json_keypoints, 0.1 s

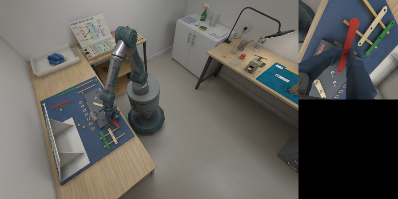R 432 197 903, 28 10 -96, 91 29 30, 17. Base. Camera 399 710 1778, -31 -47 -83, -82 58 -2
{"arm": {"points": [398.9, 185.2, 1017.4, 415.7, 191.4, 897.3, 449.3, 202.1, 908.2]}, "base": [0.0, 0.0, 0.000]}

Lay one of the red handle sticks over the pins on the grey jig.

{"arm": {"points": [407.4, 133.8, 1024.1, 426.7, 143.1, 905.1, 452.5, 155.9, 914.1]}}
